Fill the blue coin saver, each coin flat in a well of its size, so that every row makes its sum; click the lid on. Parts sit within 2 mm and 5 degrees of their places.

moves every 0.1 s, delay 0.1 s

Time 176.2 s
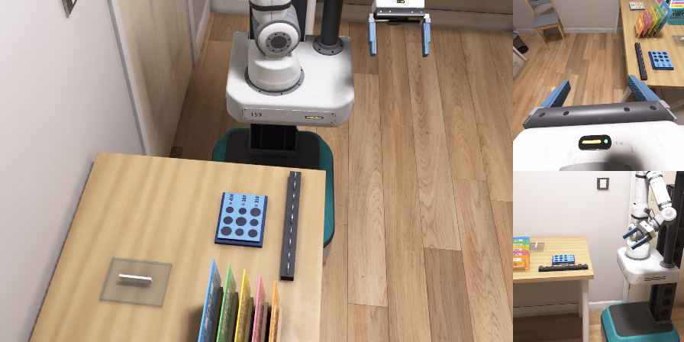C551 R579710509501551414400498498110e505625553

hold
B497500500
B488500500
B476500500
B466500499
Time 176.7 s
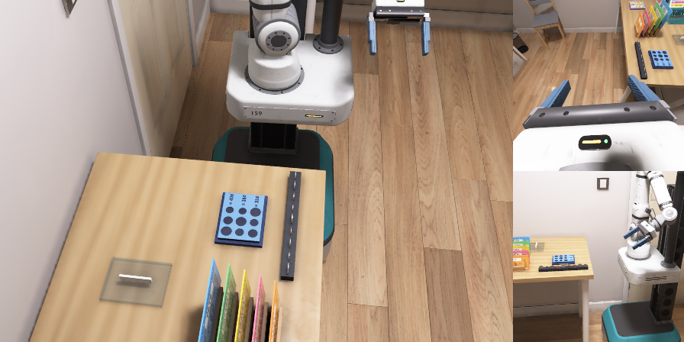C551 R579710511501551414400498498110e505625555

B458500499
B452500499
B450500499
B453500499
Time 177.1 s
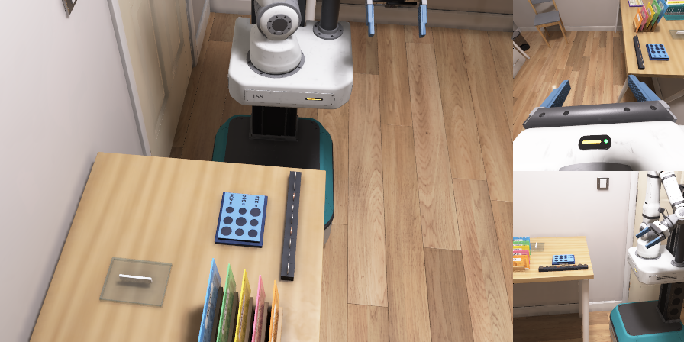C551 R580710529501551414400498498110e506625570

B459500498
B467500498
B477500498
hold
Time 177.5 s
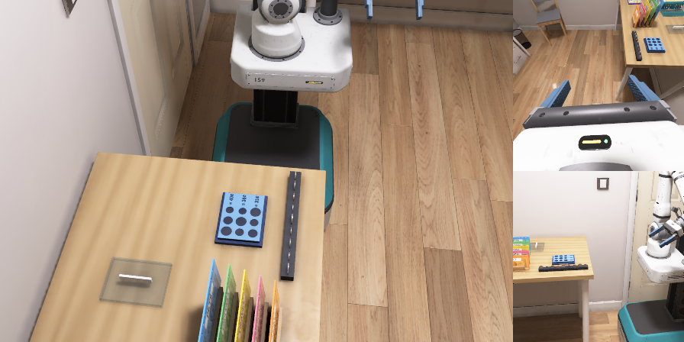C551 R581709544501551414400498498110e507625587

B498500493
B503500483
B504500471
B506500457
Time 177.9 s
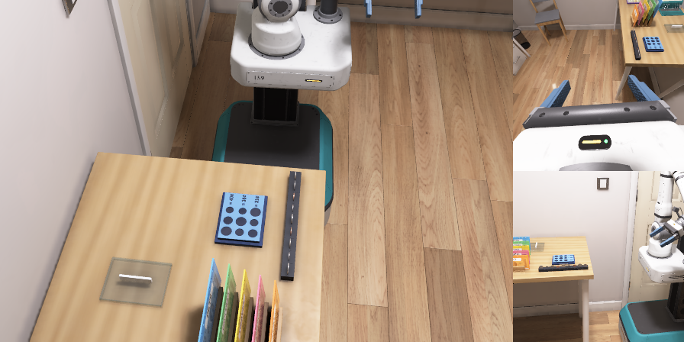C551 R580709544499551414400498499110e507625589

R499500499 B507500444
B509500430
B509501419
B510501406
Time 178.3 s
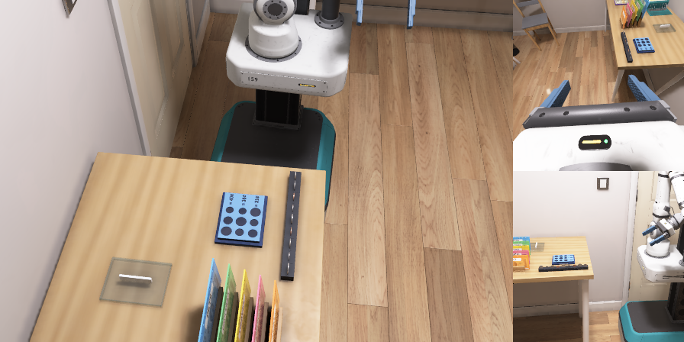C551 R573710534490551415401498510110e505625587

B511501397
B512501387
R499500499500501500500 B512502379
B512502373
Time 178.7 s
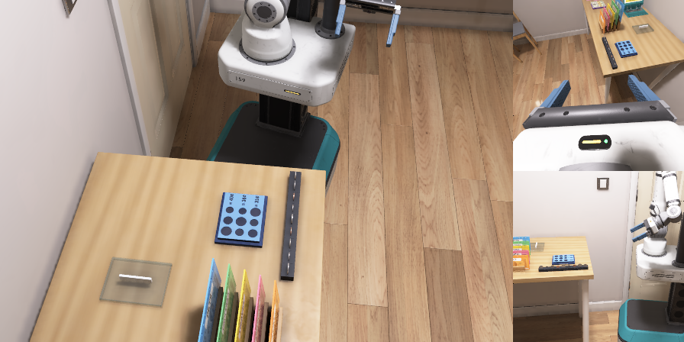C551 R557709520474551418404498528110e500625585

B513502370
B513504371
B513504371
B512505373
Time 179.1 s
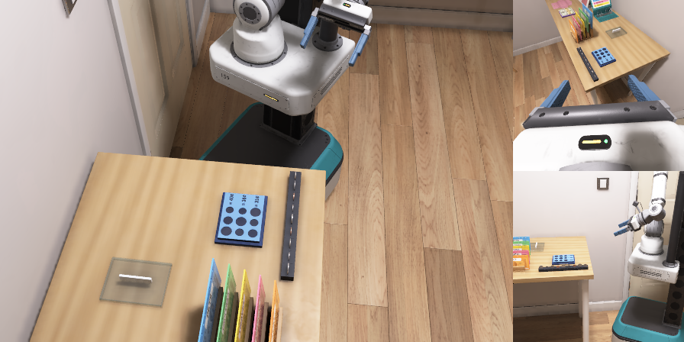C551 R534710507455551427414497551110e495625584

B511506377
B510505384
B510505392
B505508404
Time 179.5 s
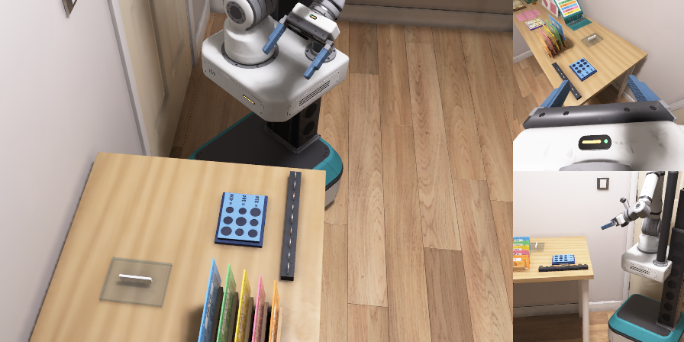C551 R510709500440551438427498569110e489625584

R505500500 B505505420
B505504433
R500500500 B503506447
B502505461
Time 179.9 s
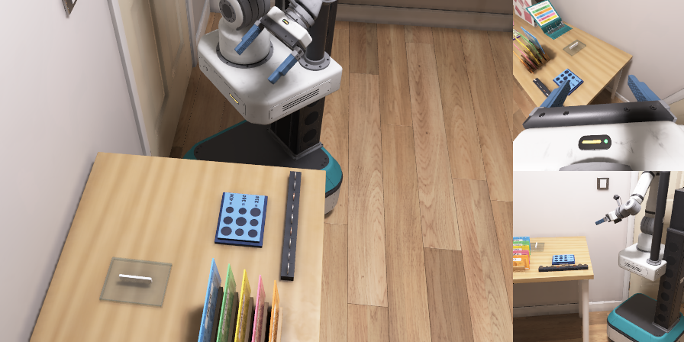C551 R495709499431551448439498579110e486625585

R500500501500499500500
hold
hold
hold
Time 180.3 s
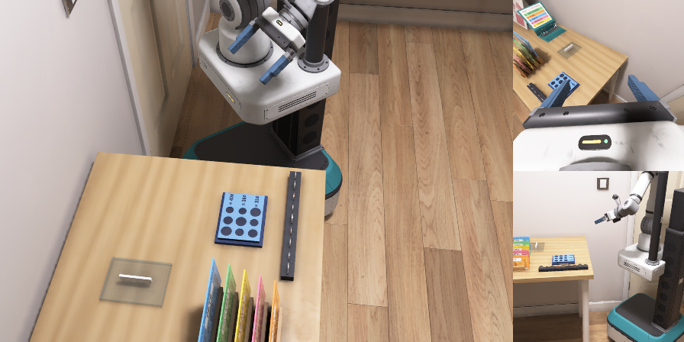C551 R491710500429551451442497581110e486625586

hold
hold
B500500500
R500498500
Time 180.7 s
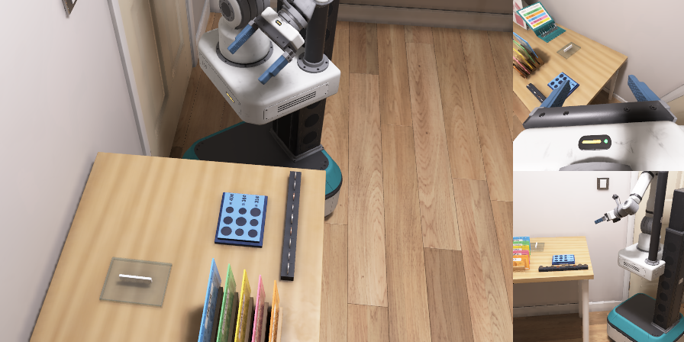C551 R491710500429551451442497582110e486625586

R500493500e500493500
R500486500e500485500
R500480500e500479499
R500475500e499478502
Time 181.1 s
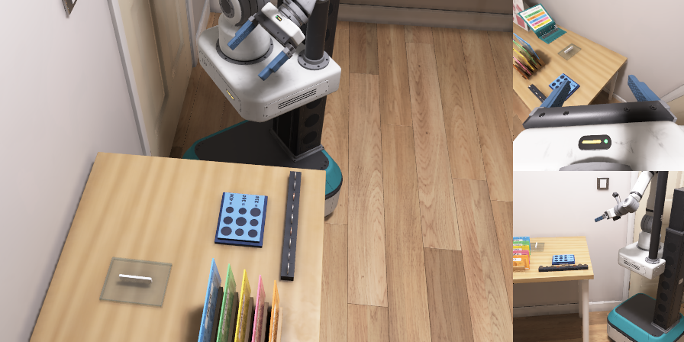C551 R491706500429551451442497582110e486622586

R500473500e498478503
R499475500e498478502
R500477500e500478500
R500478500e500477500
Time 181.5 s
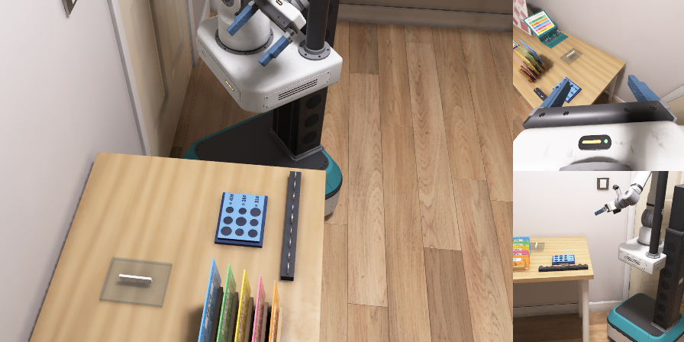C551 R491696500429551451442497582110e485614587

R500477500e500477500
R500477500e500477500
R500477500e500477500
R500478500e500477500
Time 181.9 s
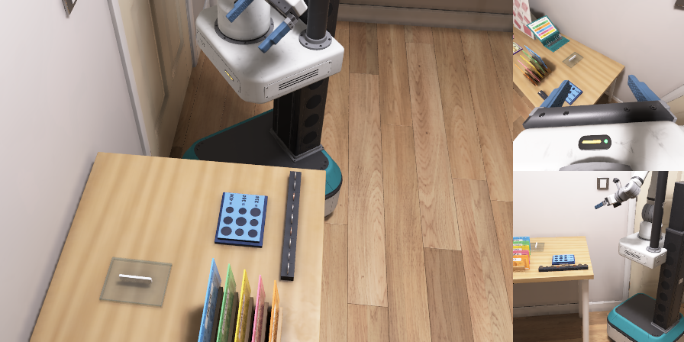C551 R491686500429551451442497582110e485605587

R500478500e500478499
R500478500e500478500
R500478500e500478500
R500478500e500478500
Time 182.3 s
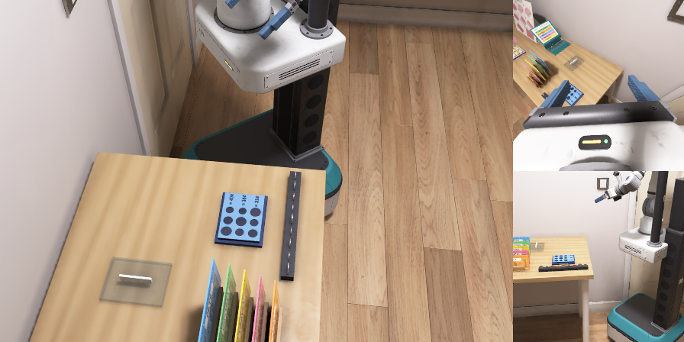C551 R491677500429551451442497582110e485596587

R500478500e500478500
R500481500e501478498
R500486500e503479496
Re503487496
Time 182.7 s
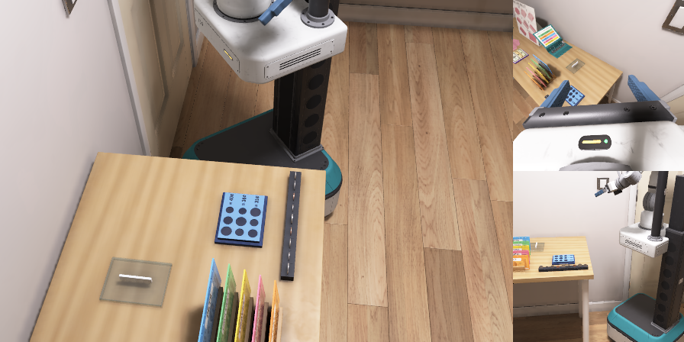C551 R491669500429551451442497582110e485587587

R500498500
hold
hold
hold
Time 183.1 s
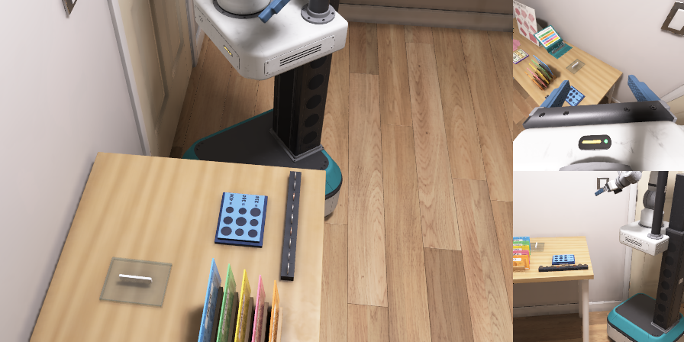C551 R491668500429551451442497582110e486584586

R503507496501499499460
R508516492502497498460
R514528485504494497460
R518537480505492497460
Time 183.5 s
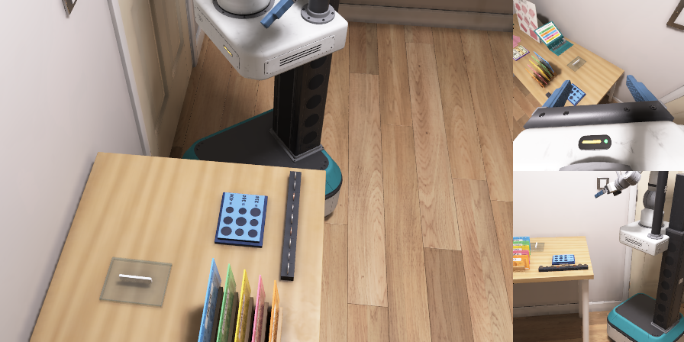C551 R493673498431553450440497580100e488584584

R520544478505491496460
R522546477505490496460
R522547479505489497460
R522548480504488498460
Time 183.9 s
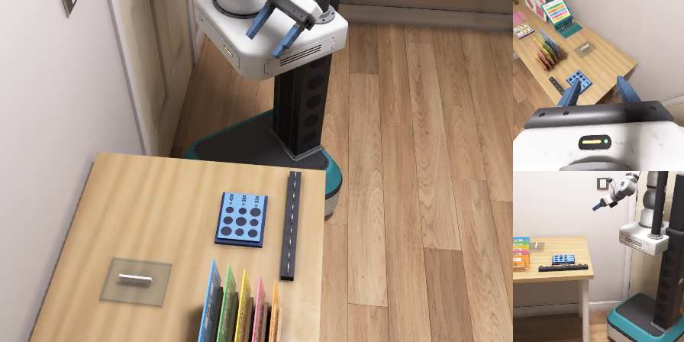C551 R501690489440560446430494571064e498585570

R521550481504487498460
R521551482504486498462
R519551484504485498500
R519551486503485499500
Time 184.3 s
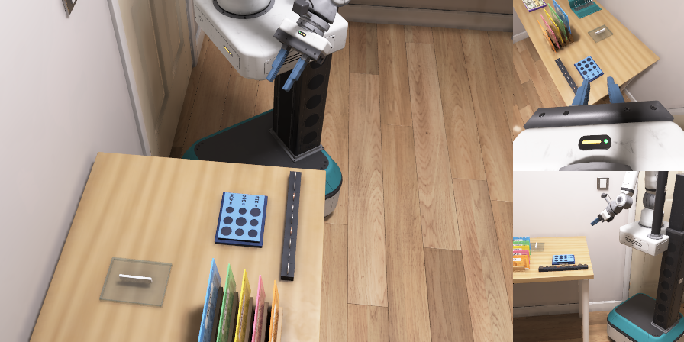C551 R510710481452564440418492557028e511590553

R518552488503485499500
R517553489503484499500
R514554491502483498500
R512554493502483497500
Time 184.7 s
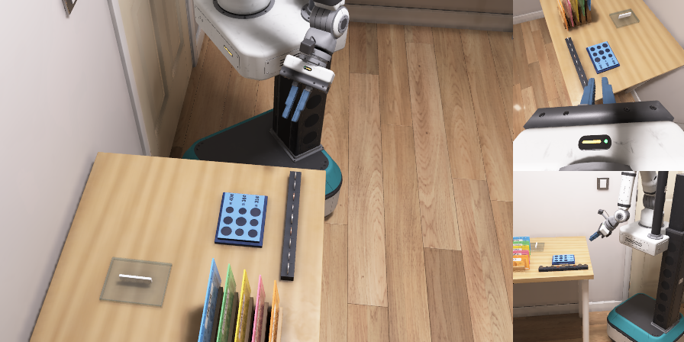C551 R517731476466567434408491538012e523601536

R509553495502483496500
R507548494501483495500
R504537495500486494500
R502525496500491494500
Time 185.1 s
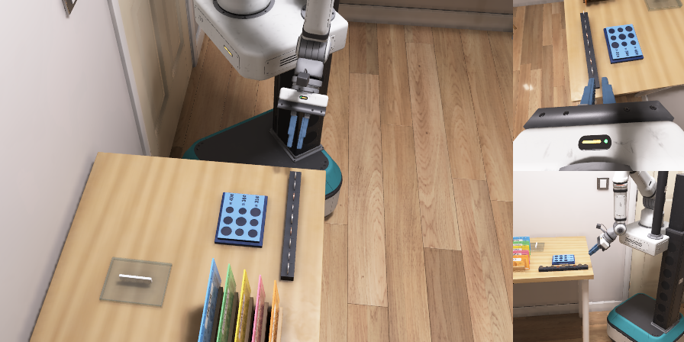C551 R521751473485569429401495516012e529617518

R501512498
R500504499500498499500
hold
hold
